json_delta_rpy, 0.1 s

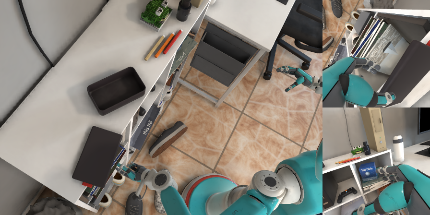R 372 -102 69, 3 92 -38, 100 0 8, 63, tips 10 -8 81, 14 69 82, 3 70 83, -8 70 80, -19 69 68. L 227 500 7, 70 71 0, 0 0 100, 41, tips 10 -5 82, 16 -56 82, 4 -56 83, -7 -26 44, -14 -26 39. Camera 72 533 917, 32 -21 -92, -26 -96 13

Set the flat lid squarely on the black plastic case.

{"left": {"position": {"x": 3.7, "y": 5.8, "z": 0.3}, "grip": 0.65}}
